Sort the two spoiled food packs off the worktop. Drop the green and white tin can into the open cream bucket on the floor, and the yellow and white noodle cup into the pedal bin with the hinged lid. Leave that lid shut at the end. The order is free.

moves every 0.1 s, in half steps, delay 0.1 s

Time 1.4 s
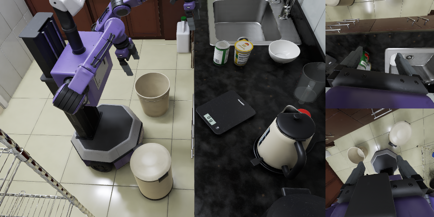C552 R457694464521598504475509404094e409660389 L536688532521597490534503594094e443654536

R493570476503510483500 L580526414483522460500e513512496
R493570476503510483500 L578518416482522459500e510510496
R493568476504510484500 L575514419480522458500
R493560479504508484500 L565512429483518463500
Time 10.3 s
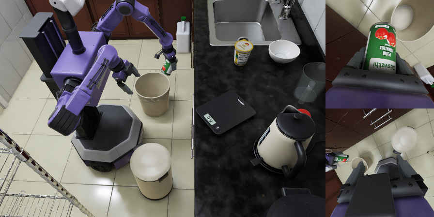C552 R455715457538592505468518407094e403672377 L499781557511599500455505589076e448657542

L446628543500480508500
L448628541500480508500
L448626541500482508500
L448626541499482507500
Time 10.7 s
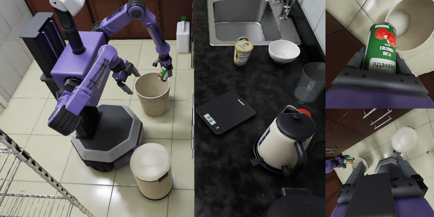C552 R455715457538592505468518407094e403672377 L491803564506600502444502583076e460669551

L448626541499482507500
L449628540499482507500
L451628538500482506500
L453630535499484504500
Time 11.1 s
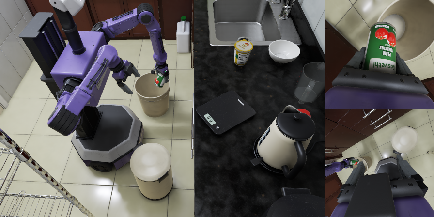C552 R455715457538592505468518407094e403672377 L483824571502600502436500577076e469687564

L453630533497484503500
L455632531497484503500
L458632528497486503500
L460632526497486500500
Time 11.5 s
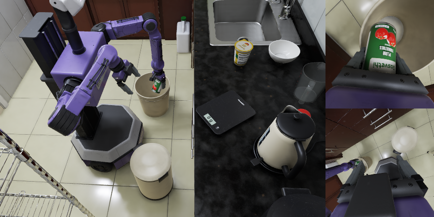C552 R455715457538592505468518407094e403672377 L475847577499600501429499571076e470708575

L463634523497486500500
L463634523497486500500
L465634521497486500500
L466632520496486499500
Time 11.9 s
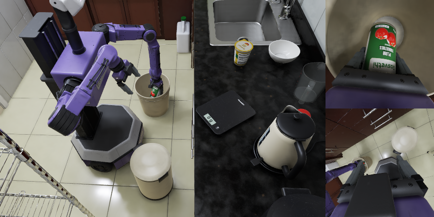C552 R455715457538592505468518407094e403672377 L469869581498600500424499565076e465730581

L469616517496488499500
L476592513
L486560506499494499518
L494532500
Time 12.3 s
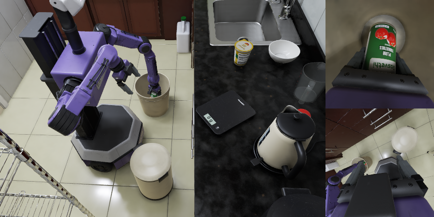C552 R455715457538592505468518407094e403672377 L464888584499600498420500560076e455751579

hold
hold
hold
hold
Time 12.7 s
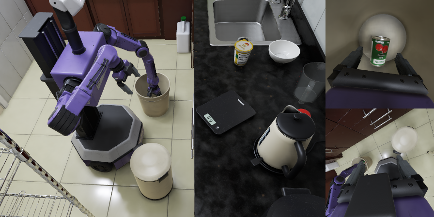C552 R455715457538592505468518407094e403672377 L462894585499600498419501558094e451756577

hold
hold
L503482497497498500500
L508460494494496500500
L518424490490492496500
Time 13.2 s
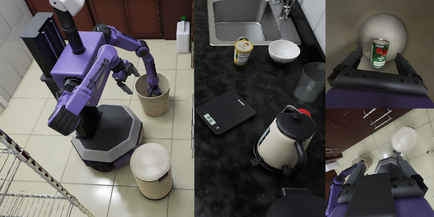C552 R455715457538592505468518407094e403672377 L463893584499600497418501558094e452755578

L525394480486488494500
L532370476482486493500
L535360470480484494500
L535358467479484493500
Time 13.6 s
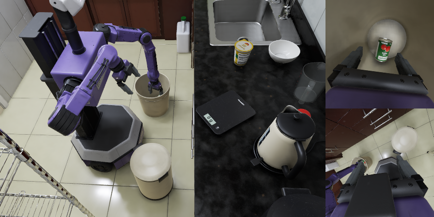C552 R455715457538592505468518407094e403672377 L467876582503599490415508552094e457740590

L535358465480484492500
L538360462479484490500
L542362460479482490500
L545364455479482490500
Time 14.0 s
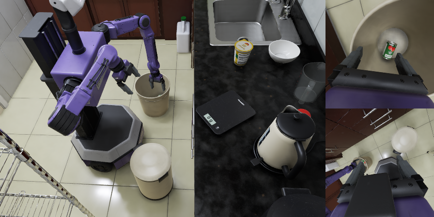C552 R455715457538592505468518407094e403672377 L473853576510597480411518543094e456720602

L548366452480480489500
L552368448479480487500
L555370445477480486500
L558370442479480484500
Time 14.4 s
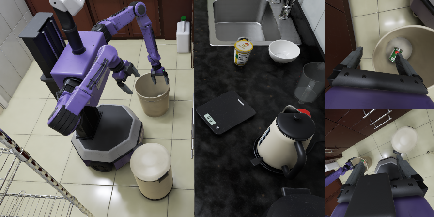C552 R455715457538592505468518407094e403672377 L481831568519594470409528530094e451703608

L556370440479480484500
L558370439479480484500
L558370439479480484500
L556370440477478486500
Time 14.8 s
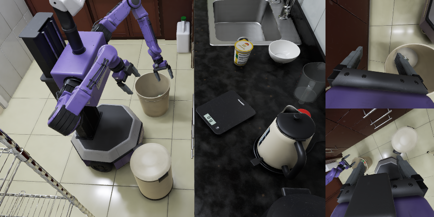C552 R455715457538592505468518407094e403672377 L491810559531587462409539516094e445691612

L555370442477478486500e455460517
L554368440477480486500e455466517
L551368441476480484500e458472517
L551366441475480486500e462476513
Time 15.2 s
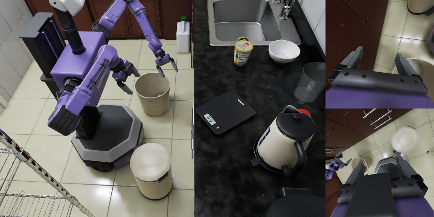C552 R455715457538592505468518407094e403672377 L500788549542579456412547500094e438684614

L548366441475480486500e466480511
L547364442475480489500e469486511
L547364442476480487500e475494511
L544364442476482487500
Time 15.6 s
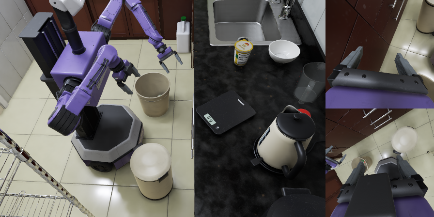C552 R455715457538592505468518407094e403672377 L507766539553569451417553483094e432680616

L544364442475482486500
L545366443473482487500
L548368443473480487500
L554376446472480489500
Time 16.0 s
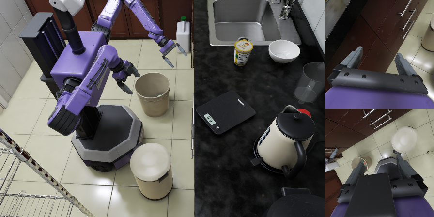C552 R455715457538592505468518407094e403672377 L515744530563558448423555467094e430679617

L558386448470478490500
L565398452467478490500
L572412453466478492500
L581426456463478492500
